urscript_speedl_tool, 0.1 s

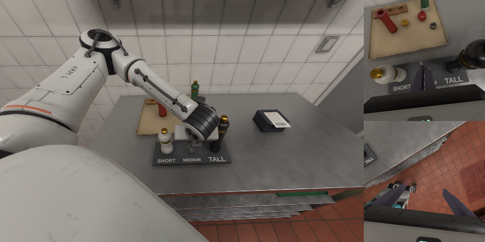R 475 179 -24, 0 100 0, 81 0 -59, 128. L 42 411 324, -1 87 50, 100 0 1, 5. Base. Head 36 43. Camera 504, 0 68 73, 100 0 0

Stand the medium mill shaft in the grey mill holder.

speedl(in_tool([0.000, 0.000, 0.000, 0.00, 0.00, 0.00]), a=5) # right
rq_move(0) # right
speedl(in_tool([-0.011, 0.000, 0.016, 0.00, 0.00, 0.00]), a=5) # left
rq_move(255) # left
set_base([0.000, 0.000, 0.00])
set_head([0.00, 0.00])
